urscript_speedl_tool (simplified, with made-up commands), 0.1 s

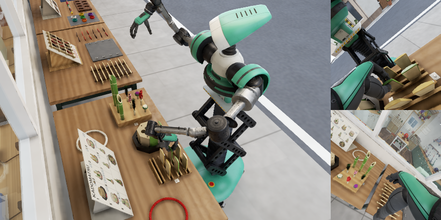R -148 772 1555, 0 100 0, -91 0 -42, 96, tips 15 -12 123, 21 106 124, 4 106 125, -13 107 122, -28 104 102. L 28 1136 924, -1 100 0, -91 -1 -42, 4, tips 15 -36 124, 23 -55 125, 6 -55 125, -10 -40 61, -21 -40 55. Base. Camera 1241, 0 67 74, 100 0 0

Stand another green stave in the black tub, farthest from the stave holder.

right: speedl(in_tool([0.000, 0.000, 0.000, 0.00, 0.00, 0.00]), a=5)
right: rq_move(0)
right: set_thumb([0.000, 0.000, 0.000])
right: set_index([0.000, 0.000, 0.000])
right: set_middle([0.000, 0.000, 0.000])
right: set_ring([0.000, 0.000, 0.000])
right: set_little([0.000, 0.000, 0.000])
left: speedl(in_tool([0.000, 0.001, -0.045, 0.00, 0.00, 0.00]), a=5)
left: rq_move(255)
left: set_thumb([0.000, 0.000, 0.000])
left: set_index([0.000, 0.000, 0.000])
left: set_middle([0.000, 0.000, 0.000])
left: set_ring([0.000, 0.000, 0.000])
left: set_little([0.000, 0.000, 0.000])
set_base([0.000, 0.000, 0.00])
